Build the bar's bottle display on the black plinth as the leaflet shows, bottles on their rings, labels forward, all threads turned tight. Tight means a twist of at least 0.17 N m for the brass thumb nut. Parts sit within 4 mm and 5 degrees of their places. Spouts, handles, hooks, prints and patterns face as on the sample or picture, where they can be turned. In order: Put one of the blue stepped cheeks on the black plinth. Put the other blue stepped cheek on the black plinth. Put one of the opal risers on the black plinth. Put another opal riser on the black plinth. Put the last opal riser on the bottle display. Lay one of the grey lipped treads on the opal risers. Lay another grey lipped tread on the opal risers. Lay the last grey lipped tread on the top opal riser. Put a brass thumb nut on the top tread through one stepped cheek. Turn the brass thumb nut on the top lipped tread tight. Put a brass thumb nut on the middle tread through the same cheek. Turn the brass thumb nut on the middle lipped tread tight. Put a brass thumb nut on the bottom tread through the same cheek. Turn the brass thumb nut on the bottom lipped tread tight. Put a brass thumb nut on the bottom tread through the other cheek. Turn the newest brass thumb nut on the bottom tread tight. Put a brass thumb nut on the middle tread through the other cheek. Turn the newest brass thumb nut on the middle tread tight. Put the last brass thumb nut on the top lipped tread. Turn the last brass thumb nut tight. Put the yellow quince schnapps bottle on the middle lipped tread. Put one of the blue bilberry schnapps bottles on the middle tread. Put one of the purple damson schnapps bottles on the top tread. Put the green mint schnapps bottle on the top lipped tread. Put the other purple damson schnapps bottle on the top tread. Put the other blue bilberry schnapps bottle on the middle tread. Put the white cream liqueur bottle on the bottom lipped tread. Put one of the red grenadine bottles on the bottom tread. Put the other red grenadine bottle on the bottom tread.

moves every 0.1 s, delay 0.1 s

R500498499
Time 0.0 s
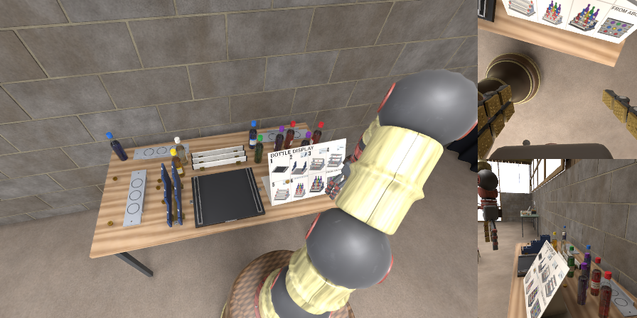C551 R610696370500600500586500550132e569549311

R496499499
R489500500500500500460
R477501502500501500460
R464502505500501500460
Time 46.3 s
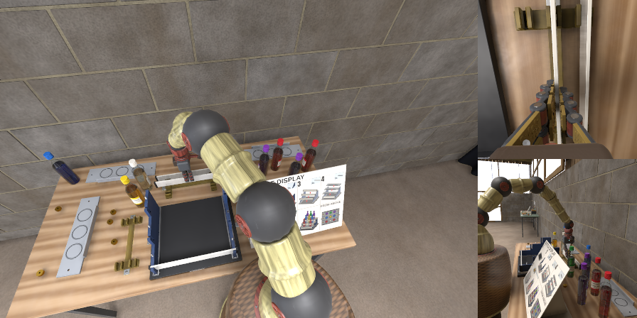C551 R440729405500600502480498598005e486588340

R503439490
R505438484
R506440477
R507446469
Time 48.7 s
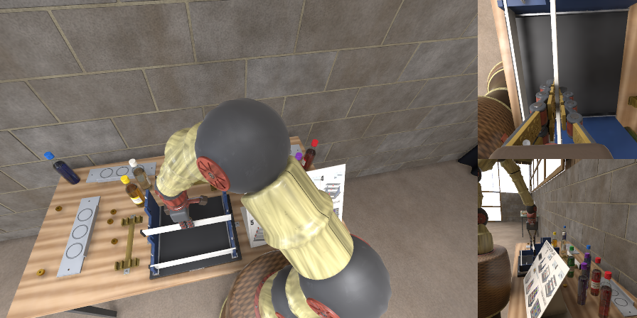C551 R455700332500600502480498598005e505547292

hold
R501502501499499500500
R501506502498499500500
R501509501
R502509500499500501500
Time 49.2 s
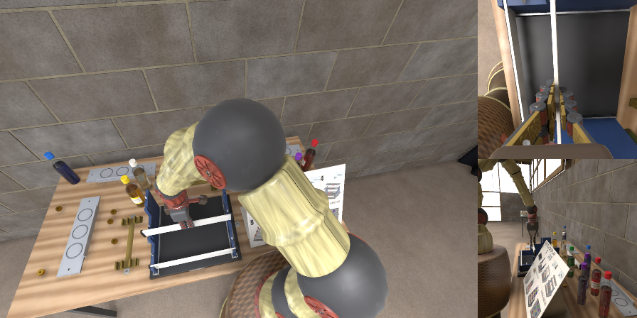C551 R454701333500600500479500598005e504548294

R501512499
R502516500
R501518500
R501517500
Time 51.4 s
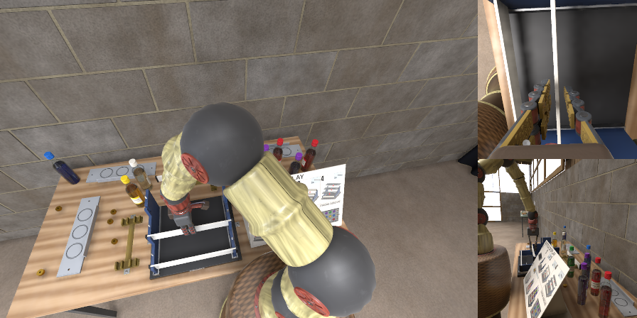C551 R455710333500600500479500598022e500553297

R495484528
R492495543500500500500
R490505555
R489510561
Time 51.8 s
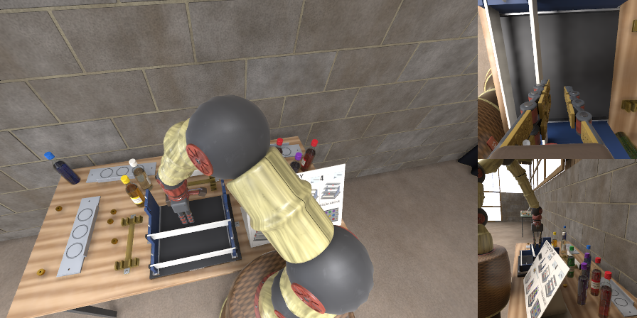C551 R452704345500600499479501598025e500552302

R489513562
R489515561
R489516560502500501500
R489517560
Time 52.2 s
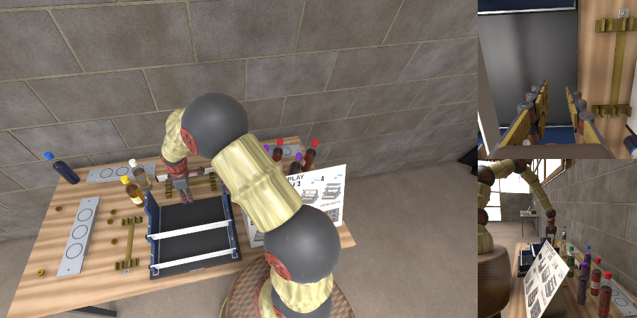C551 R447710370500600498479502598028e494563317

R489518561
R489518560502500500500
R489517559
R490515552
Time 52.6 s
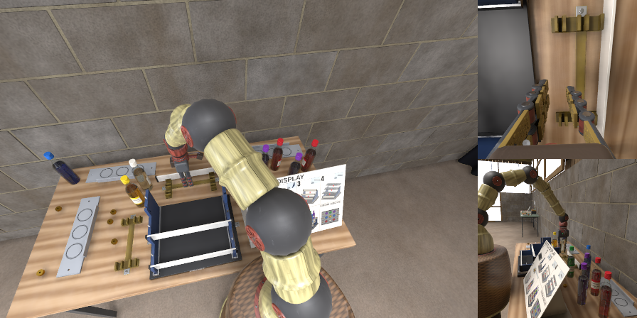C551 R442718395500600499479501598028e489577333

R492513543502500501500
R494508531
R497504520
R498501511
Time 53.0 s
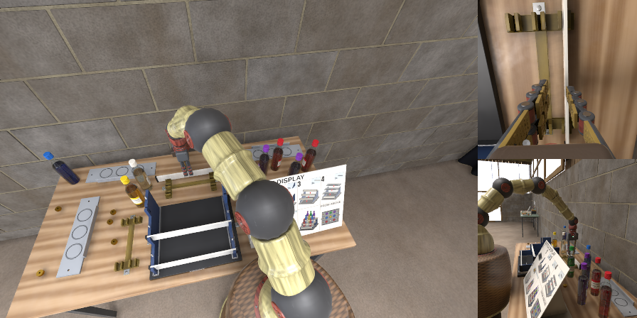C551 R438725413500600500479500598028e486591343

hold
hold
hold
hold
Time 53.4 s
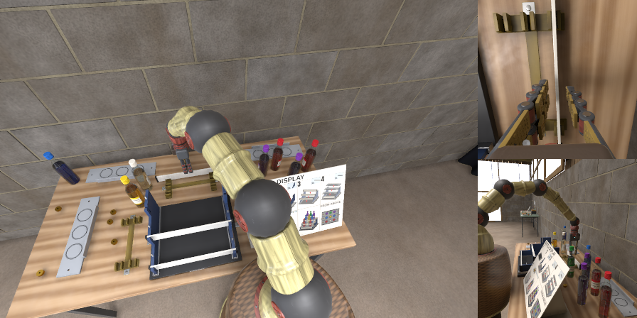C551 R437725417500600501479499598028e485593345

hold
R501504499
R501511499501501500500
R501517499
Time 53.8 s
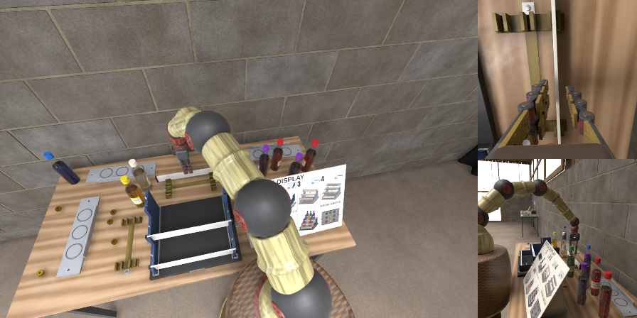C551 R437727417500600501479499598028e485594345

R501518499
R501515499
R501510499
R502505499
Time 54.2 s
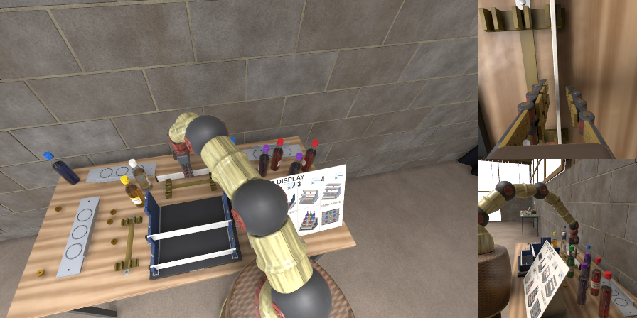C551 R437734416500600502480498598028e484598346

hold
hold
R501497500500500500472
hold
hold
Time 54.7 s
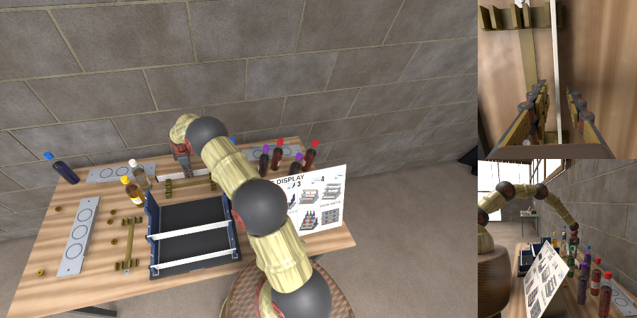C551 R437735416500600502480498598028e484600347

hold
hold
hold
hold
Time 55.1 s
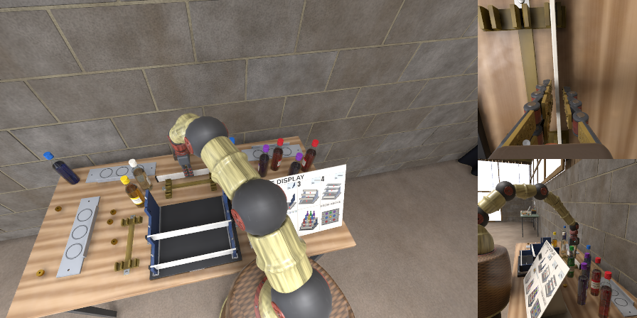C551 R437735417500600502480498598012e484600347

hold
hold
hold
hold
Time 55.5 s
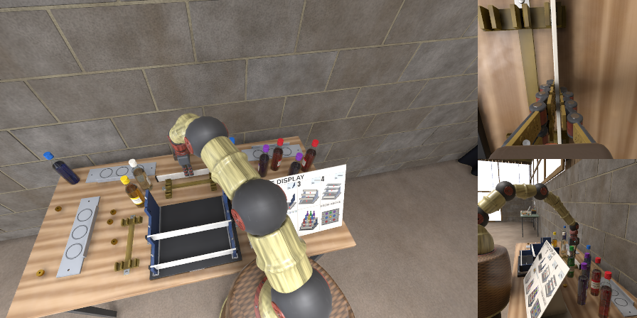C551 R437735417500600502480499598005e484600347

hold
hold
hold
R502492499
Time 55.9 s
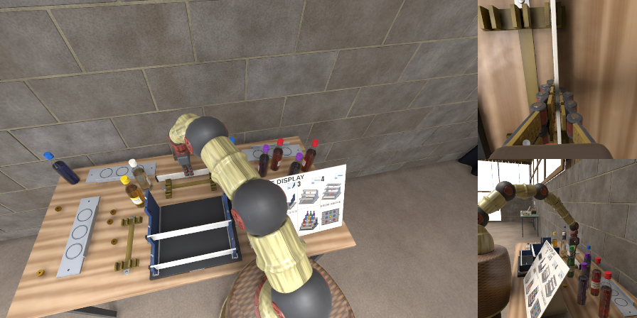C551 R437735417500600502480499598005e484600347

R502484499
R501469499
R501457497
R502445493
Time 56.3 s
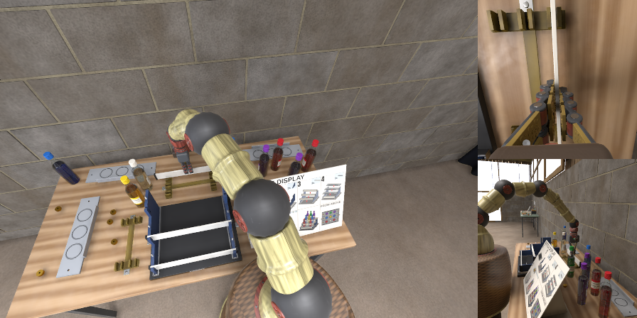C551 R437727416500600502480498598005e485595345

R504441487
R505440481
R507442474
R508448465
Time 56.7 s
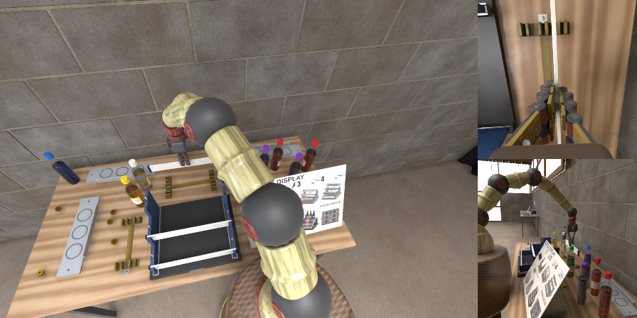C551 R438703410500600502480498598005e489578337

R510455457
R511464449
R512471445
R513479441
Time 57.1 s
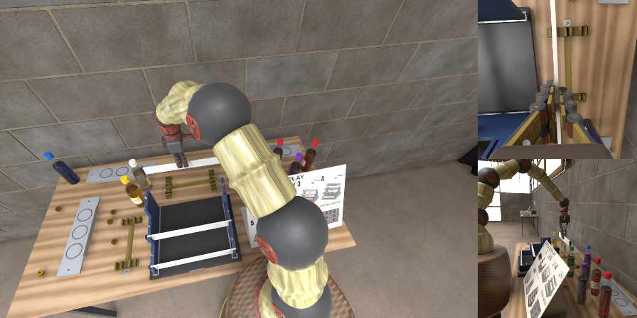C551 R442686392499600503480497598005e496561322

R514484441
R513490442
R512495445
R510503455
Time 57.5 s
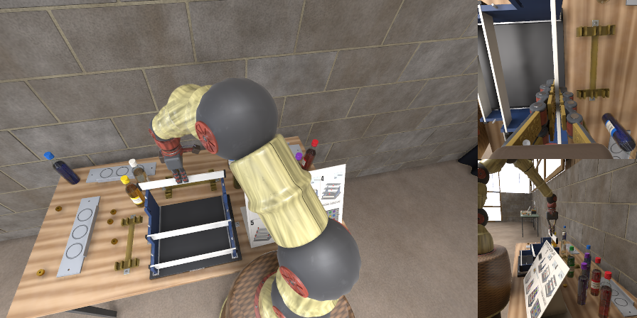C551 R447680368500600503480497598005e504549305

R508509467
R505512481
R502511492
R502506497
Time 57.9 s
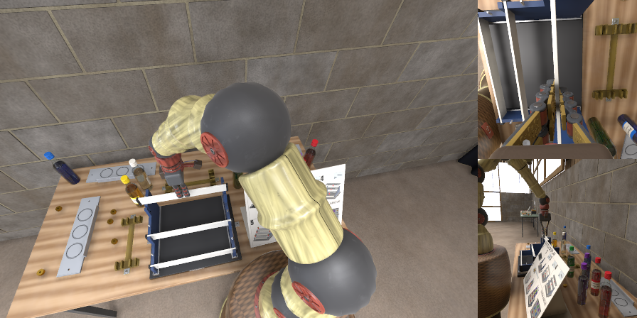C551 R449684356500600502480498598005e506546298

hold
R502497499500500501500
hold
hold
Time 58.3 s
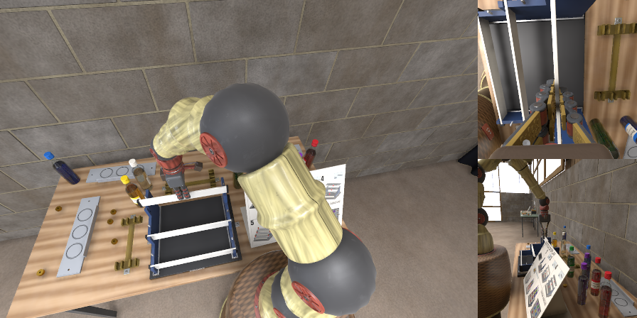C551 R450686356500600501480499598005e506547298

hold
hold
R501498500
R500498500
hold
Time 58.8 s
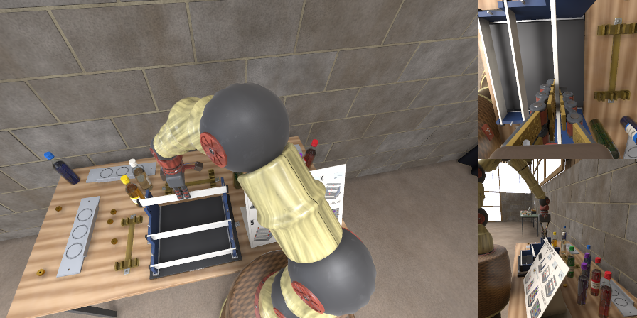C551 R450686356500600501480499598005e506547299

R501499500
hold
hold
R502502500499500500500
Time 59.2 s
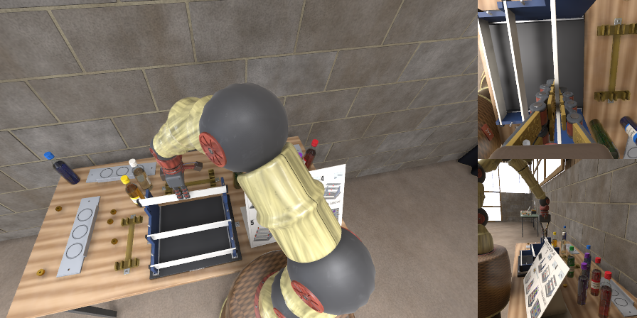C551 R449686356500600501480499598005e506547299

R503506500499499499500
R503508500
R502508500
R502512499
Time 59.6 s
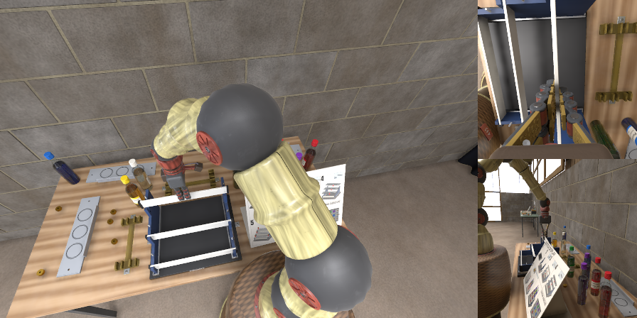C551 R450688356501600500479500598005e505548300

R501517499
R501519500
R501517500
R502512500
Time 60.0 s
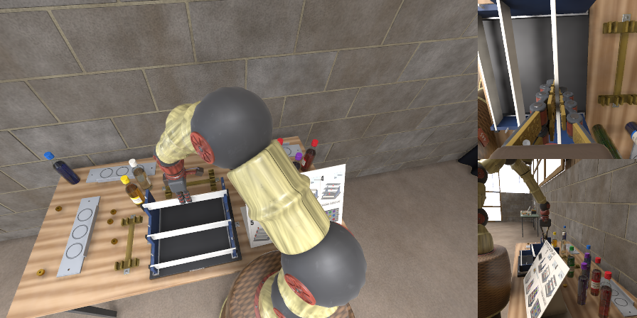C551 R450696356501600500479500598005e502551303

R502507499
R502502499
hold
R501500500
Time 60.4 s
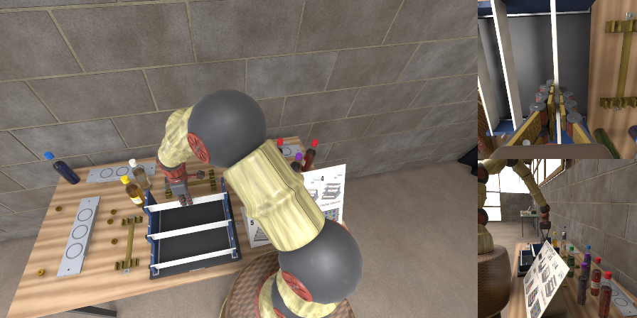C551 R450699356500600500479500598005e500553305

hold
R501501500500500500516
hold
hold
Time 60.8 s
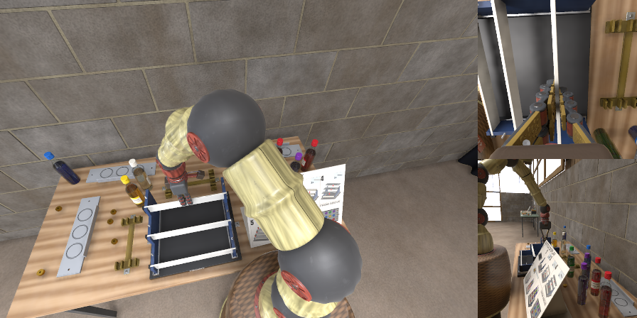C551 R450700356500600500479500598004e500553305

hold
hold
hold
hold
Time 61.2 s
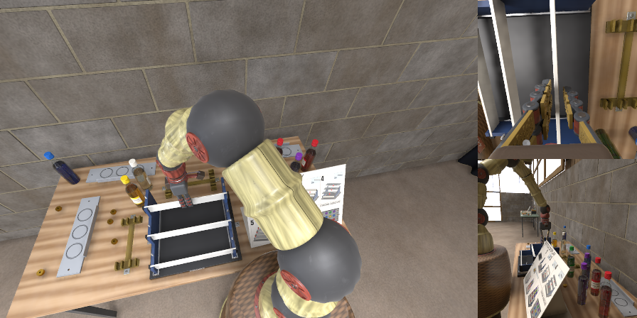C551 R450700356501600500479500598022e500553305

hold
R501497499
R501491500
R502484500
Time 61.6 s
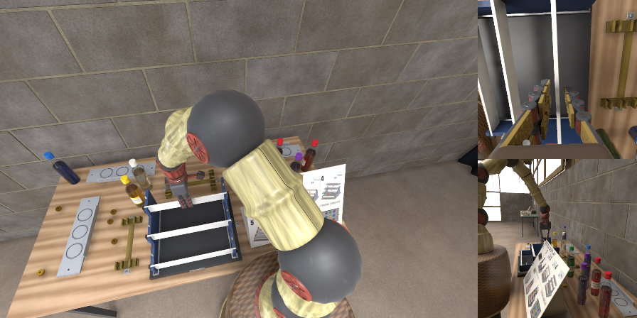C551 R450700356501600500479500598022e500553305

R503472501500501500500
R506463503500502500500
R511461511500505500500
R519465520499509500506
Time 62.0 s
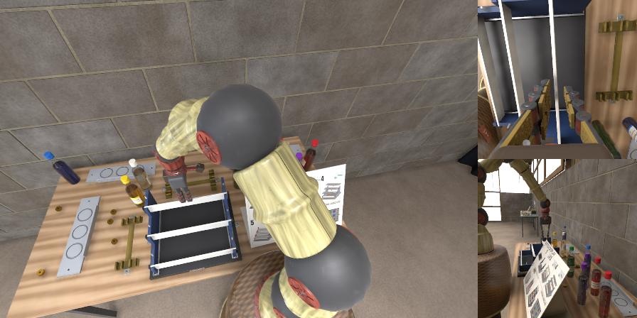C551 R451688358500600501481499598022e505549301

R527472531499516500500
R533478538500522500500
R537486541500526500500
R539490542500530499500
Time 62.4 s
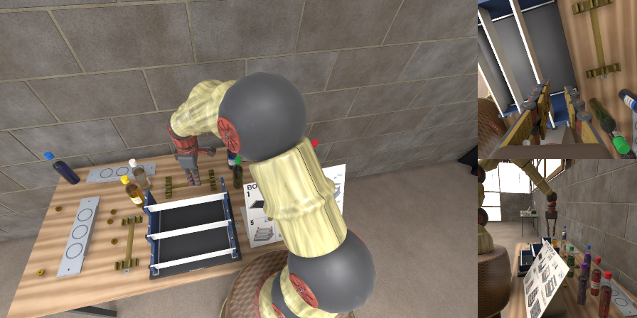C551 R464677373500600500512500599028e513545303

R539495542500532499500
R537498542500533499500
R536501540500535499500
R536502539501536499500
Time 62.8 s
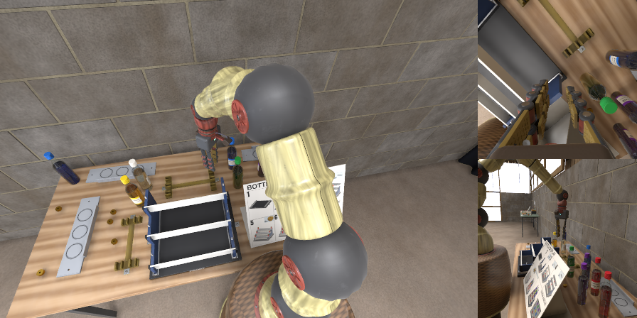C551 R477676389500600498551501586028e516547310

R536503538501536499500
R535504537501536499500
R534505537501536499500
R533506537501536499500
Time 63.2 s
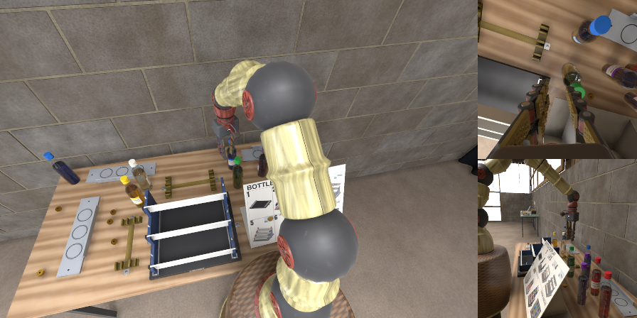C551 R492678405500600498588501548028e519551320

R532506537501537499500
R532507536501537499500
R533507536501536499500
R533509536501536500500
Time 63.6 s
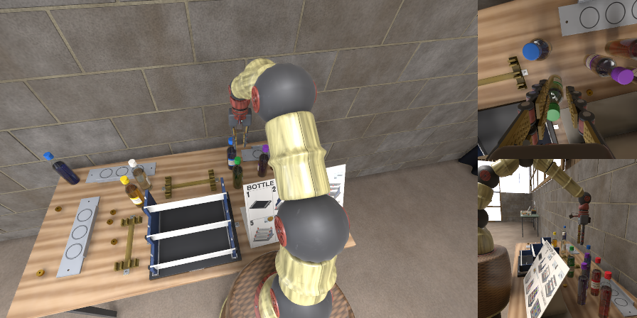C551 R505681421500600498600499496028e523557331

R533510536501536500500
R533512536500535499500
R533513537500534499500
R533516537501534499500
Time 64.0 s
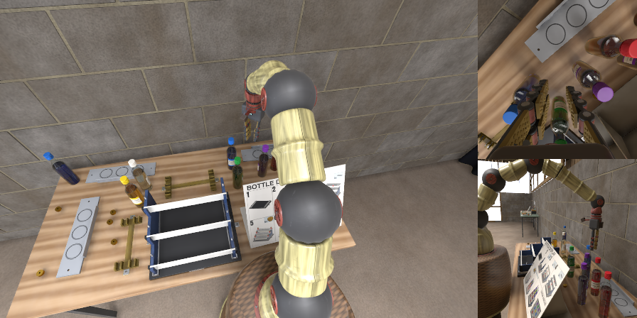C551 R519686437500600497584498446028e529567343

R533518538501533499500
R533521538501531499500
R533526538501528499500
R532531537502526499500
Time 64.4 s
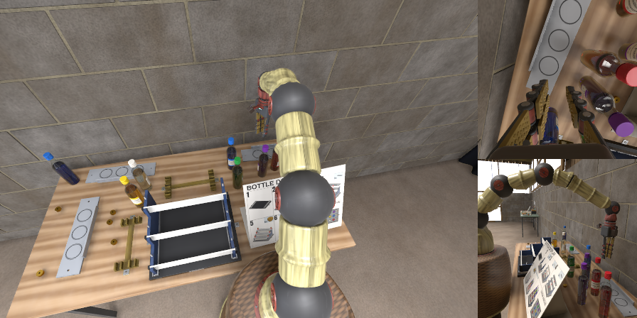C551 R533695454500600497550497413028e535582356

R530536534502522499500
R527540530501518499500
R521545524501513499500
R516547517502509499500
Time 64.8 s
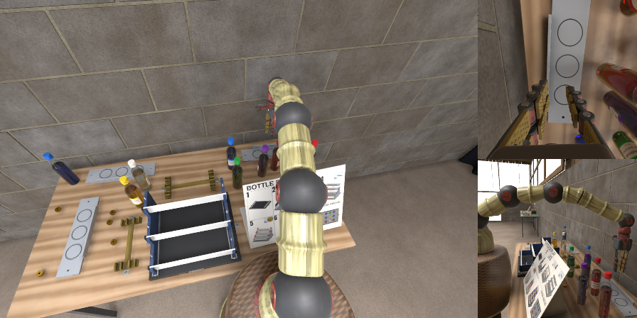C551 R546711468500600497521497402028e541604368

R509542510502505500500
R504534505502503500500
R501524501
R500514499
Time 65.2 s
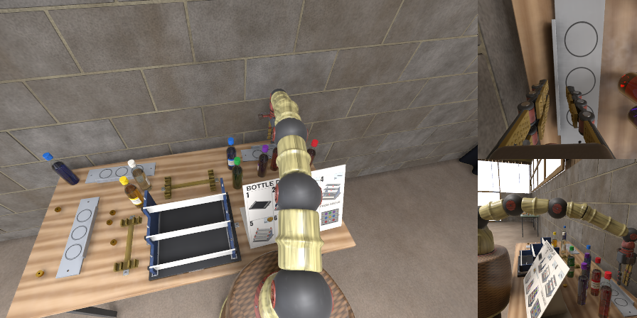C551 R550729472500600498513498401028e544624373

R500505499
R499500498
hold
R499498498500500500500
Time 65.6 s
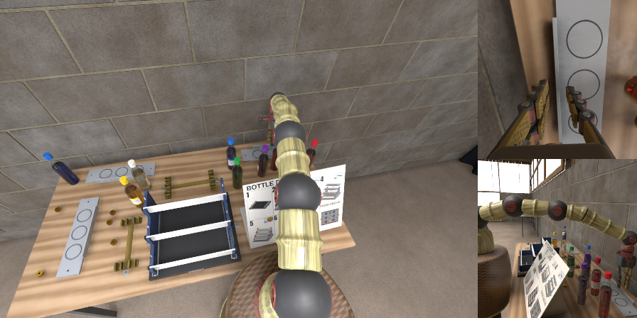C551 R550732473500600498514498401028e544627374

hold
hold
hold
hold
R499497496
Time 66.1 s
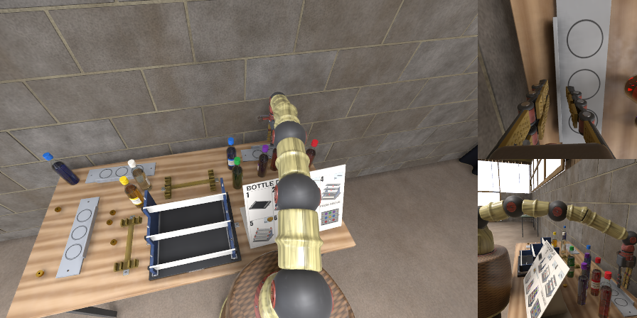C551 R550732473500600498514498401028e544627374

R499497495
hold
R499497497
hold
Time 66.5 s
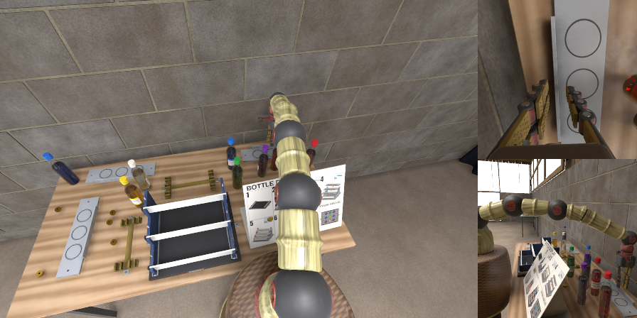C551 R550732472500600498514498401028e544626374

hold
R499502499
R498508500
R498513499
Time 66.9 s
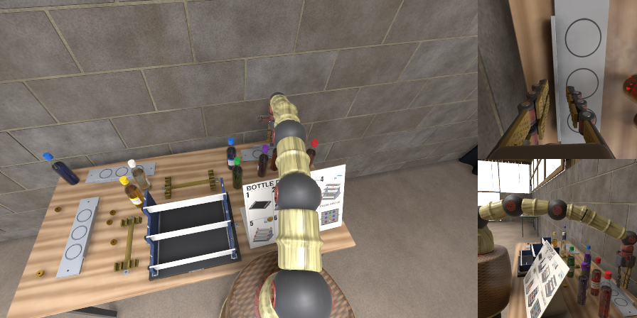C551 R549732472500600498514498401028e544626374

R499514498
R500512498
R500509498
R500503498
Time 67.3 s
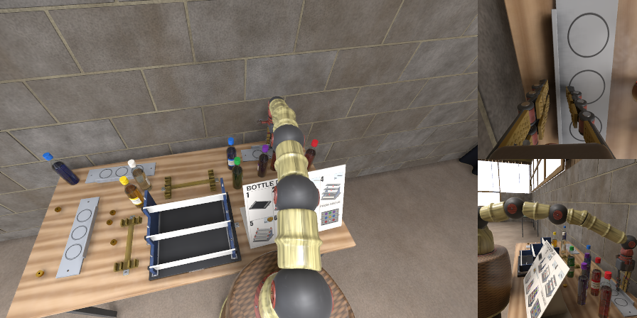C551 R549739472500600498514498401028e543632375

hold
R500498497500500500472
hold
hold
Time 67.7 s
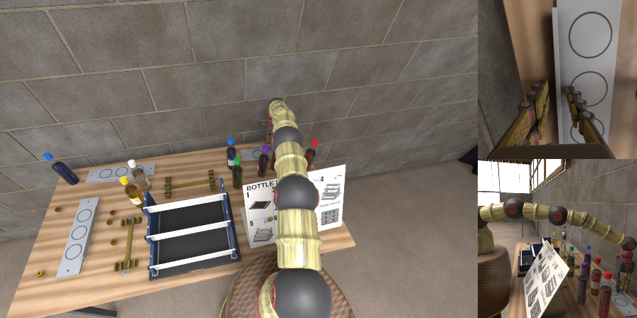C551 R549740473500600498514498401028e544633375

hold
hold
hold
hold
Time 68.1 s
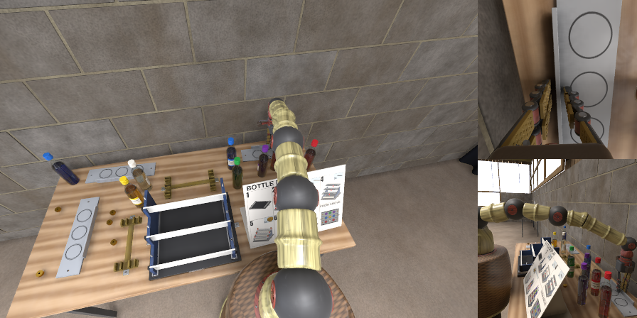C551 R549740473500600498514498401016e544634375

hold
hold
hold
hold
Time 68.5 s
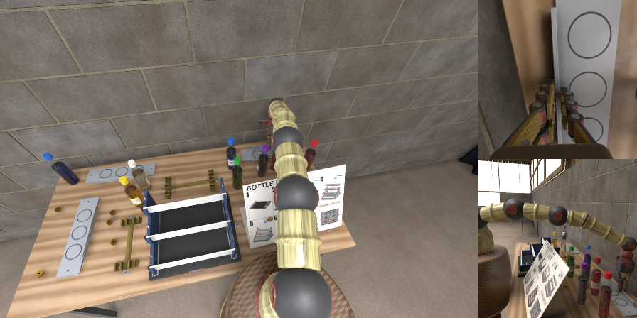C551 R549740473500600498514498401006e544634375

hold
hold
hold
R499490497
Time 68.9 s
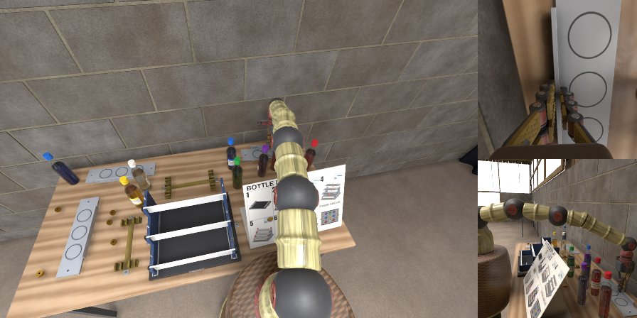C551 R549740473500600498514498401006e544634375

R499481497
R499463498
R499446497
R497435496500499500500
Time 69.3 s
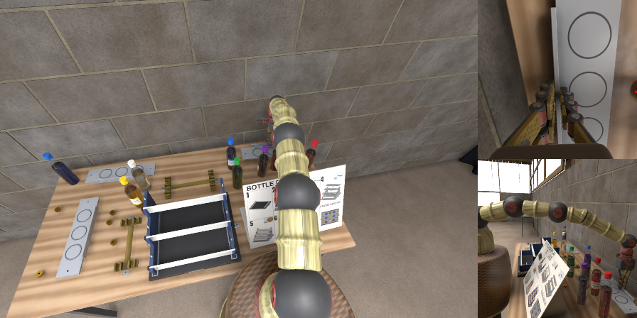C551 R549734472500600499514499401006e543627373

R495431494
R493430493499498500500
R491430492499497500500
R489431489499496500500
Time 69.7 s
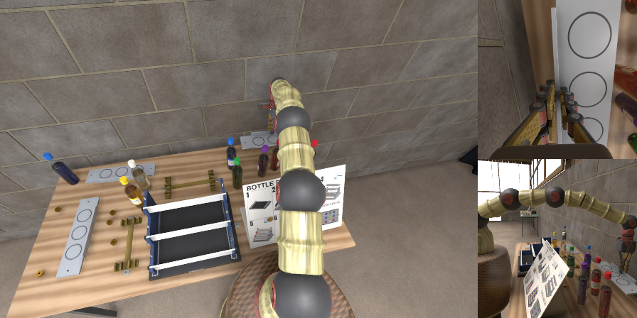C551 R547708471500600499515499401006e542607370

R487432486499495500500
R484434481499493500500
R481438476499491500500
R479444471499489500500
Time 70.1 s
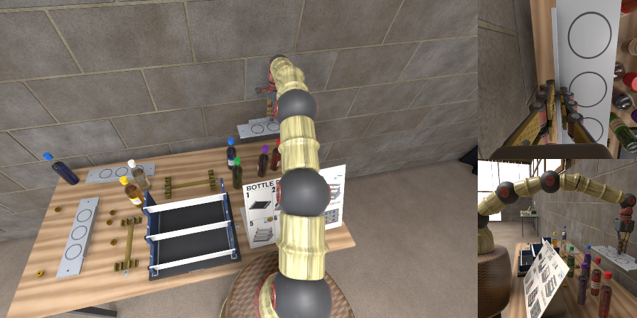C551 R542680466500600499523499403006e540589362

R478451467499487500500
R476460463499483500500
R475469459499481500500
R473478454499478500500
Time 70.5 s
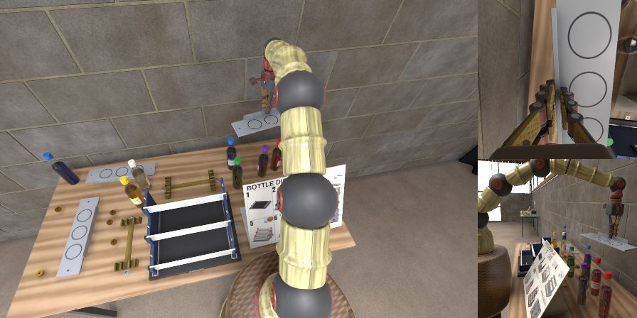C551 R533661453500600500541500409006e536570349

R472485450499475500500
R471493447499471500500
R471498445499469500500
R472501445498468500500
